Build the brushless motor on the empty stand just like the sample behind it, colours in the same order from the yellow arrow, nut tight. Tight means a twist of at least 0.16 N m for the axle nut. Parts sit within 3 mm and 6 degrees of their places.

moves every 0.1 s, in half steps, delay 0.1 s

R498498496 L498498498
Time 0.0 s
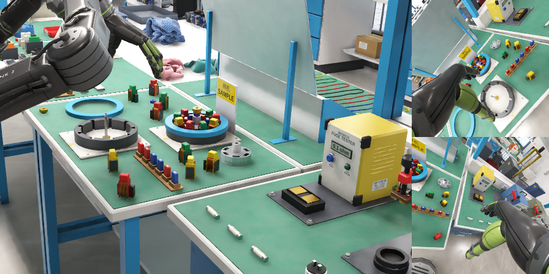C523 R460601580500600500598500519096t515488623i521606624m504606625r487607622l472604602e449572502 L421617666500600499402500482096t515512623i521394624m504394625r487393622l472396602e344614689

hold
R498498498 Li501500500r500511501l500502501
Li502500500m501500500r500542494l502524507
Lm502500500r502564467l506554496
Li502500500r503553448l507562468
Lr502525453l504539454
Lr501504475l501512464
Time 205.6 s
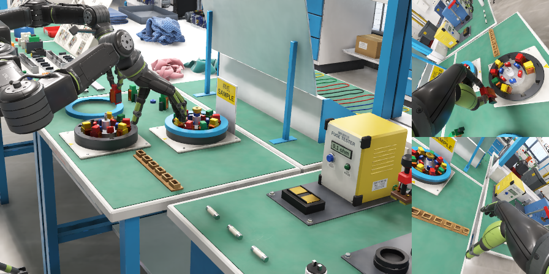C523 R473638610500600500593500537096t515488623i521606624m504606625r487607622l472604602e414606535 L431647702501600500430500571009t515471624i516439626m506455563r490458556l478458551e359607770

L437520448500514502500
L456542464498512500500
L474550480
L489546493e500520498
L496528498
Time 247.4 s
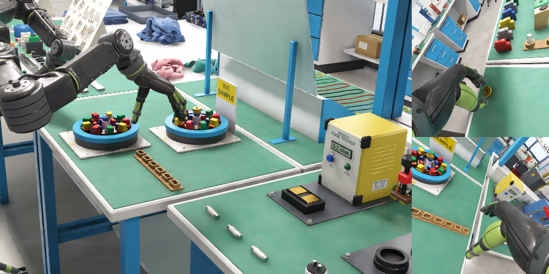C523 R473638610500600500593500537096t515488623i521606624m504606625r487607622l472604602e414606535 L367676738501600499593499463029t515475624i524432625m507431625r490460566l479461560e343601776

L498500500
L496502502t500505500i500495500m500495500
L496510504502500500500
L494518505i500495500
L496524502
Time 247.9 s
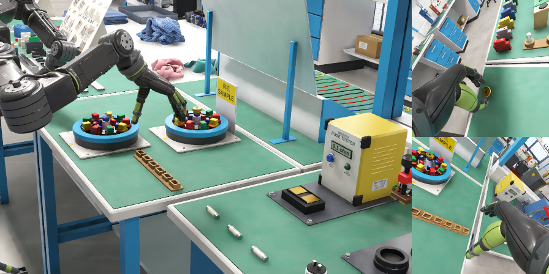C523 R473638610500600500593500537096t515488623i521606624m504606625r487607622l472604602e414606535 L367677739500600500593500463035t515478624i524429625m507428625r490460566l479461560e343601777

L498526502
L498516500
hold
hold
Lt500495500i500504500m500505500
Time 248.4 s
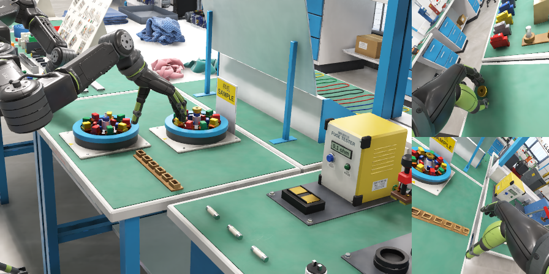C523 R473638610500600500593500537096t515488623i521606624m504606625r487607622l472604602e414606535 L367682739500600500593500463039t514480624i524426625m507426625r490460566l479461560e344604776

hold
Lt500495500i500504500
Lt500496500i500504500m500505500
Lt500496500i500504500m500505500
Lt500496500i500504500m500505500
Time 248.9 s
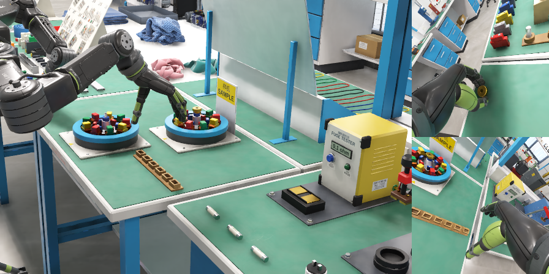C523 R473638610500600500593500537096t515488623i521606624m504606625r487607622l472604602e414606535 L367682739500600500593500463027t515474624i524432625m507433625r490460566l479461560e344604776

Lt500499500i500504500m500505500
Lt500501500i500504500m499500500
Lt500499500i499500500m500501500
Lt501491498i499502499m500503498r500500499l500500499
Lt502484496i499504498m500507497r500500497l500500497
Lt501486497l501500497
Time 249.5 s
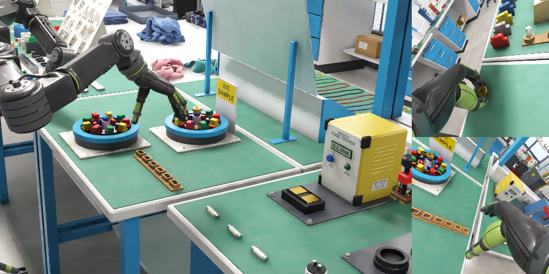C523 R473638610500600500593500537096t515488623i521606624m504606625r487607622l472604602e414606535 L367682739500600500593500463024t515474625i524435625m506435626r490460566l479461560e344604776

Lt501488497i499505499r500500497
Li499506499r500500497l501499497
hold
L502488500500494500500r500500497
L508466497500486500500r500499497l500500498
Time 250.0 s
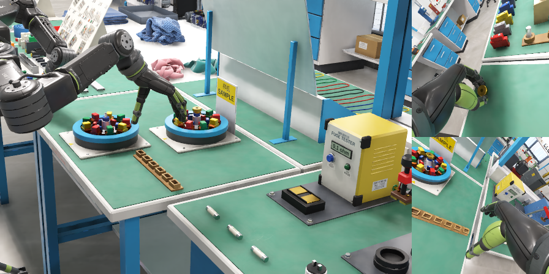C523 R473638610500600500593500537096t515488623i521606624m504606625r487607622l472604602e414606535 L367682739500600500593500463021t515471624i524435625m506436625r490460561l479460555e344604776

L517456492500470500500
L529464487500452500500t500488497r500499497l500500498
L537476486500440500500
L537484486500436500500t500487497r500499498l500499498e508494497
L535486484500436500500t501485496i499507498m500508497e506494497
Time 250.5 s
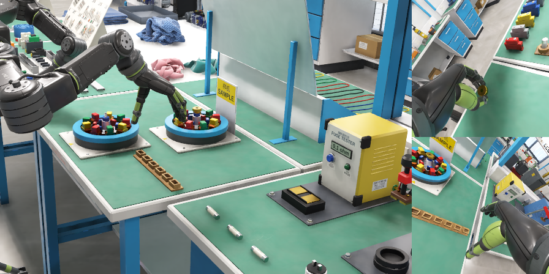C523 R473638610500600500593500537096t515488623i521606624m504606625r487607622l472604602e414606535 L373674736500600501600500496021t515471624i524435625m506436625r490459558l479460552e345602776

L536488482500436500500t501484495i499508498r500499499l500499499e502498500
L534488483500436498500r499499499l500499500e498502500
L534488483500436498500r499498499e490498503
L532488481500436498500m499509497l500499500e488500503
L532486481498436498500e486500503
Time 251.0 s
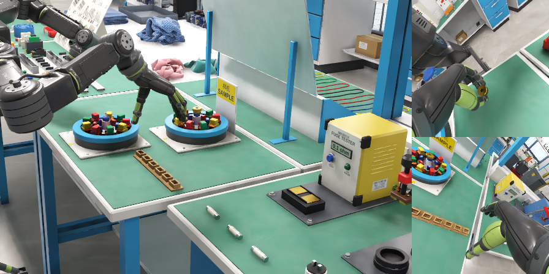C523 R473638610500600500593500537096t515488623i521606624m504606625r487607622l472604602e414606535 L383671731499600501585500553021t515471624i524435625m507436625r490458556l478458551e345601776

L532486481498436498500
L532488481500436498500
L530488479500436500500
L530488477500436500500e480490504
L530488477500436498500
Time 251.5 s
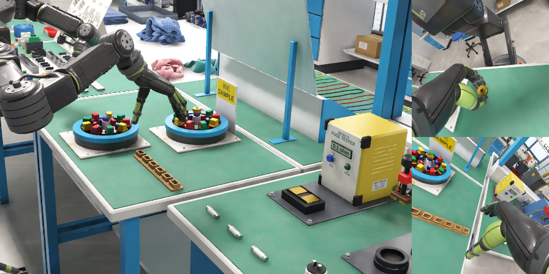C523 R473638610500600500593500537096t515488623i521606624m504606625r487607622l472604602e414606535 L392668725498600501539500592020t515471624i524435625m506436625r490457556l478458551e341601777

L530486477500436498500
L528486477500436498500
L528486475500436498500e480480502
L528488475500436498500e488474499
L528486475500436500500e496468496
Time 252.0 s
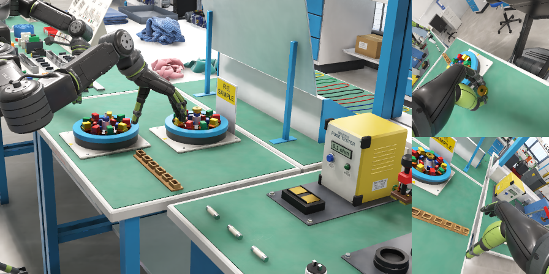C523 R473638610500600500593500537096t515488623i521606624m504606625r487607622l472604602e414606535 L400665719498600500480499598020t515471624i524435625m506436625r490457556l478458551e336597778

L525486473500438500500e503460494
L523488474500440498500e511452489
L522488476500444498500e522444482
L520490476500446500500e526458483
L518490478500450500500e525490491
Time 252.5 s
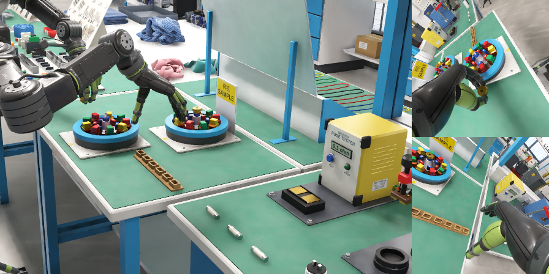C523 R473638610500600500593500537096t515488623i521606624m504606625r487607622l472604602e414606535 L407662712498600500431498572020t515471624i524435625m506436625r490457556l478458551e338586775

L518490476500446500500e528520499
L522488476500438500500e542522494
L525486473500434498500
L525484469500434498500
L525486467500434498500
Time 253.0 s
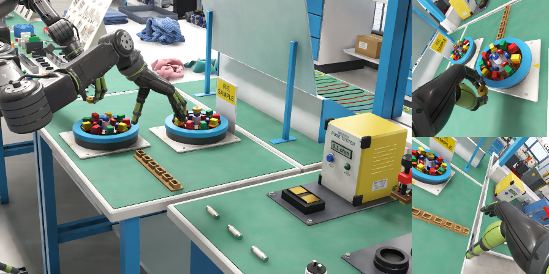C523 R473638610500600500593500537096t515488623i521606624m504606625r487607622l472604602e414606535 L413660705498600500404498527020t515471624i524435625m506436625r490457556l478458551e349587772

L523488468500434498500
L521488468500434500500e590484439
L521486468500436500500e587480429
L521486466500436500500e583486423
L519486466500436500500e575490422
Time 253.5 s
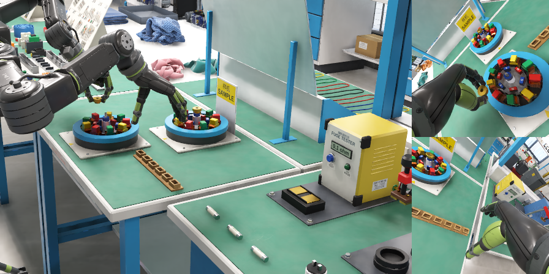C523 R473638610500600500593500537096t515488623i521606624m504606625r487607622l472604602e414606535 L420657696499600500405499468020t515471624i524435625m506436625r490457556l478458551e371585758

L519488466500434500500
L519488466500434498500
L517490464500436500500
L517494464502436500500e551528425
L513508467502444500500e544544435
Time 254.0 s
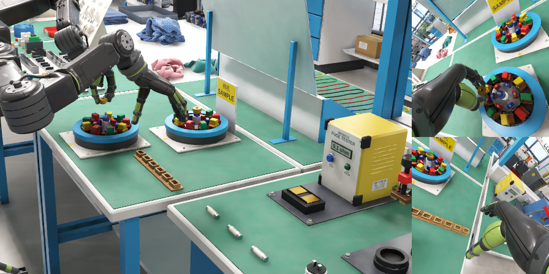C523 R473638610500600500593500537096t515488623i521606624m504606625r487607622l472604602e414606535 L426654687499600499441499419020t515471624i524435625m506436625r490457556l478458551e388585737

L510524475500456500500
L505524485500472500500
hold
L498500500
hold
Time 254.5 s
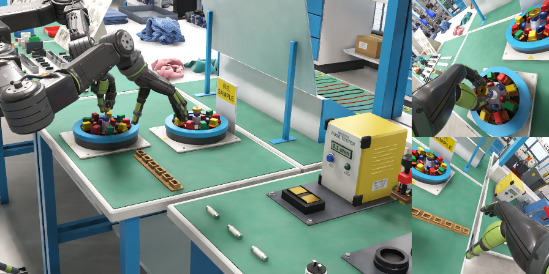C523 R473638610500600500593500537096t515488623i521606624m504606625r487607622l472604602e414606535 L428658681499600500472500404020t515471624i524435625m506436625r490457556l478458551e395593726

hold
hold
L496500500500500498500
L494502501500500496500
L494508501
L496512500e504524500
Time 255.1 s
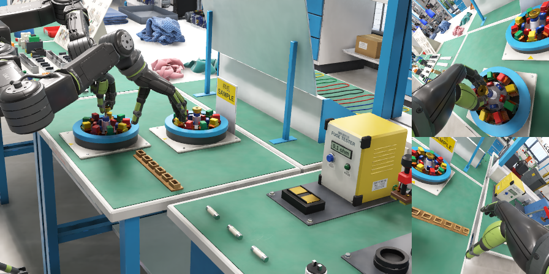C523 R473638610500600500593500537096t515488623i521606624m504606625r487607622l472604602e414606535 L428658681501600500472500404020t515471624i524435625m506436625r490457556l478458551e395593726

L496512500e504532502
L496510500e502524502
Lt500485495i498509497m500507497e502512498
L498500500
hold
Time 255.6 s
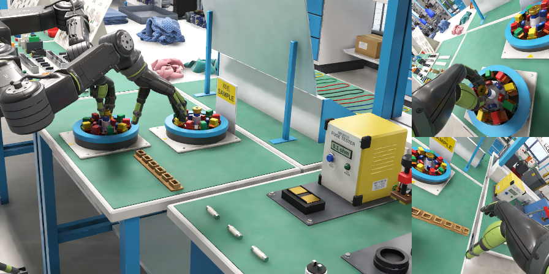C523 R473638610500600500593500537096t515488623i521606624m504606625r487607622l472604602e414607535 L428661681501600500472500404020t515471624i524435625m506436625r490457556l478458551e396599727

Lt500490498i499506499m500505499
hold
Lt500489497i499506498
L496500500500504500500t501486496i499508497m500507497
L496500500500526502500t501484495i499509497
L498498500500554502500e487494531
L498498502500582502500t500485496
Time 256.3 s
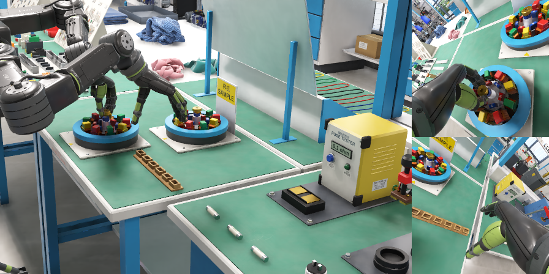C523 R473638610500600500593500537096t515488623i521606624m504606625r487607622l472604602e414606535 L428661681500600500459500409020t514471624i524435625m506436625r490457556l478458551e395598728

L498498502500600500500
L498498500500606500500e455498577
L498500500500606500500
L498500500498606500500
L496498500498604500500e437494571
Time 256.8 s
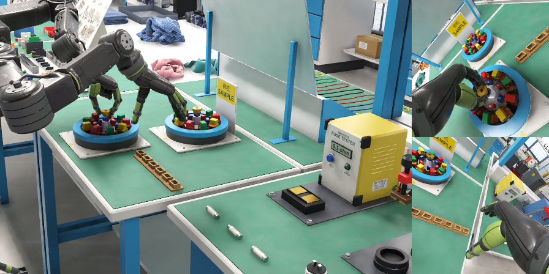C523 R473638610500600500593500537096t515488623i521606624m504606625r487607622l472604602e414606535 L428661681499600500402499478020t513471624i524436625m506436625r490457556l478458551e385597747

L496498500500600500500
L496500500500594500500
L496500500498584500500
L496500500498574500500t503485496
L496500500498568500500
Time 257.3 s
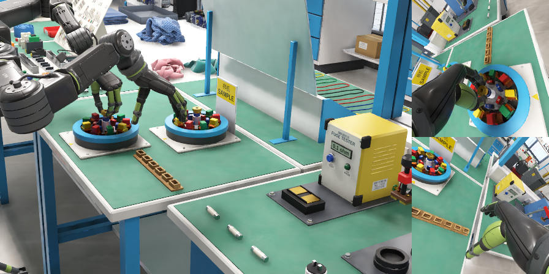C523 R473638610500600500593500537096t515488623i521606624m504606625r487607622l472604602e414606535 L428661681499600501420499560020t513471624i524436625m506436625r490457556l478458551e372595760

L498500500498568500500
L496500498500568500500e512526495
L496500498500568500500
L496500498500576500500
L496500500500588500500
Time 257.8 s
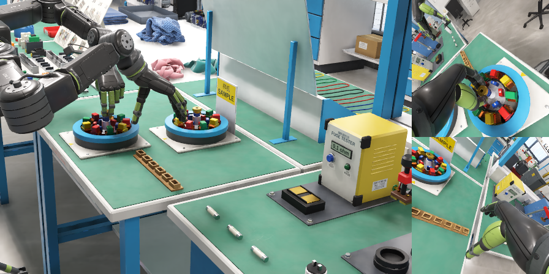C523 R473638610500600500593500537096t515488623i521606624m504606625r487607622l472604602e414606535 L428661680499600500471500596020t514471624i524436625m506436625r490457556l478458551e373600760

L494500499500598500500e551538451
L494500499500606500500
L496500500500608500500
L494500501500610500500e560504416
L494500501502608500500
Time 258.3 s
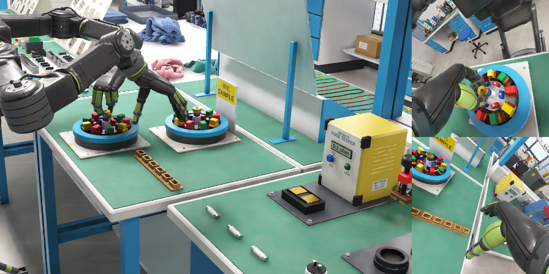C523 R473638610500600500593500537096t515488623i521606624m504606625r487607622l472604602e414606535 L428661680500600499559501580020t515472624i524436625m506437625r490457556l478458551e386610747

L496500500504608500500
L496500500504604500500e542488413
L496498502502594500500t501483495
L496498502502574500500
L496498502504540500500
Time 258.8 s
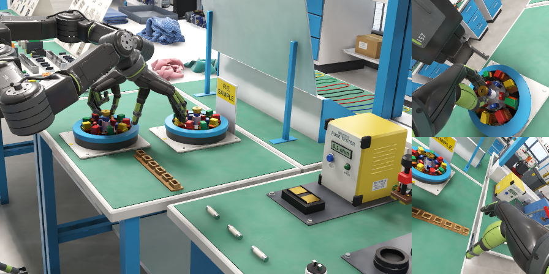C523 R473638610500600500593500537096t515488623i521606624m504606625r487607622l472604602e414607535 L428661680499600498600501502020t515472624i524436625m506438625r490457556l478458551e397608726

L496498502504514500500
hold
hold
L496500502502496498500t500489497i499505498m500503499
L496500502502492498500t500497500i500501500m500501500
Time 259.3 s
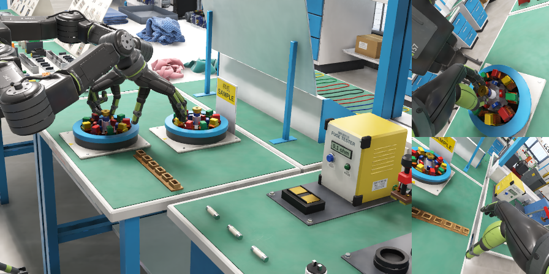C523 R473638610500600500593500537096t515488623i521606624m504606625r487607622l472604602e414607535 L428661680499600499600501490020t515472624i524436625m506438625r490457556l478458551e398608723

L496498502502474500500t500502500i500498500m500498500e495498511
L498498502502452500500t500503500i500496500m500496500
L498500502502426500500t501505499i500493500m500492500r500501501l500500501
L496500502500404500500t501506499i500493500m500492500r500502504l501502503e471514567
L496498502500392500500t500504500r500501503l501503504
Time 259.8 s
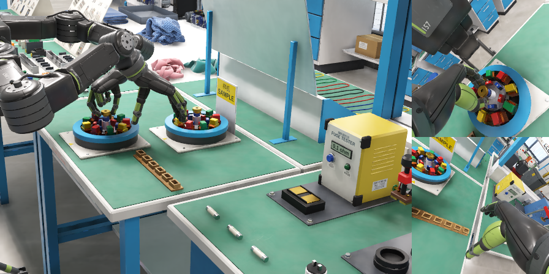C523 R473639610500600500593500537096t515488623i521606624m504606625r487607622l472604602e414606535 L428661680500600500594500534030t515477624i524431625m506432625r490457556l478458551e396609729

L498496502500390500500r500502506l500501503e448504588
L498496502500390500500r500500504l500501502e442496586
L498496502500390498500t500499500r500500504l500500502
L498496500498392498500r500499503e439476572
L498496500498394498500r500500502l501500502
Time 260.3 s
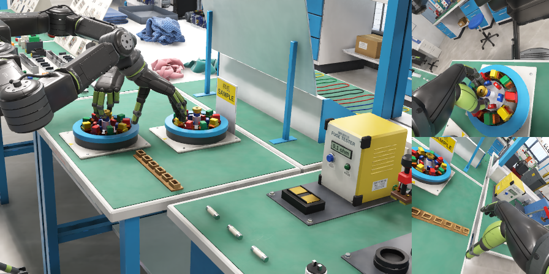C523 R473638610500600500593500537096t515488623i521606624m504606625r487607622l472604602e414606535 L428661680499600501521500598037t515479624i524427625m506428625r490459563l478460556e382609751

L498496500498406498500r500500502e454442541
L498494500500422498500r500501501l501500502
L498494500500430498500r500501501e484426502
L498496500500436498500r500501501l500500502
L496498500498440500500e497452490
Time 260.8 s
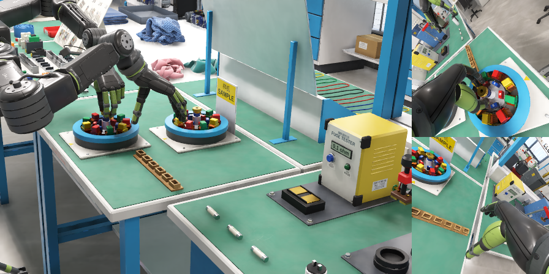C523 R473638610500600500593500537096t515488623i521606624m504606625r487607622l472604602e414606535 L428661680499600500446499584037t515479624i524427625m506428625r490460566l479460558e372594760

L494498501498442500500e500494498
L496498500500438500500e506538503
L498500502500422500500e518560498
L500498502500406500500
L500496500500398498500
